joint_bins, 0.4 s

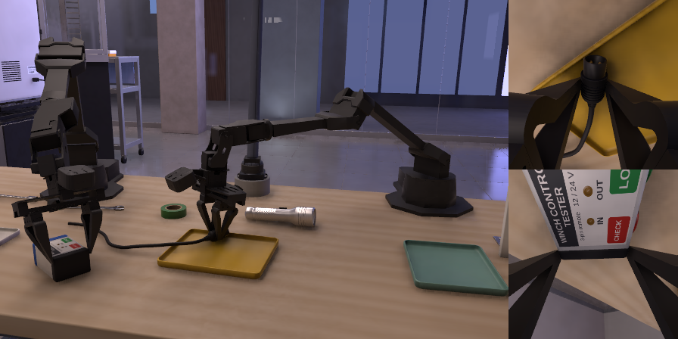R joints 19 27 89 12 46 -37, 544 -272 48, 25 24 -94, -75 66 -3, 66. L joints 60 57 37 -1 82 12, 369 -46 23, 6 -7 -100, 74 67 0, 24. Camera 1285 108 395, -97 -8 -25, -8 100 1

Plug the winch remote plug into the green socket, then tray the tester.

128 129 128 129 128 128 255 128 128 128 128 128 128 49
